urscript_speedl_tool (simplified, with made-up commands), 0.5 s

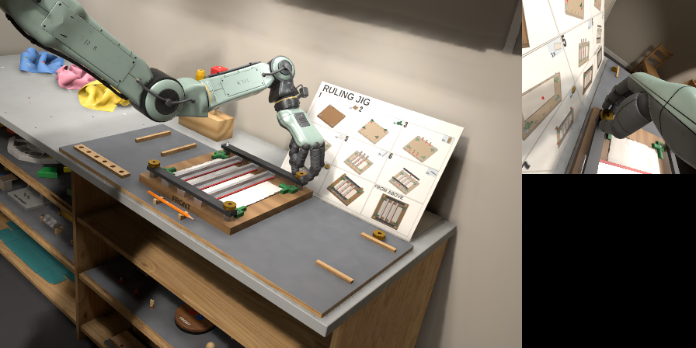R 173 567 1258, -1 100 1, 64 1 -77, 22, tips 20 35 149, 31 77 150, 8 77 150, -13 52 67. Base. Camera 1406, 5 42 91, 99 -12 0

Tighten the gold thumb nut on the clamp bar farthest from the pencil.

speedl(in_tool([-0.001, -0.001, -0.007, 0.00, -0.02, -1.11]), a=5)
rq_move(194)
set_thumb([0.001, -0.012, 0.001])
set_index([0.000, 0.009, 0.002])
set_middle([0.000, 0.011, 0.002])
set_ring([0.000, 0.000, 0.000])
set_base([0.000, 0.000, 0.000])
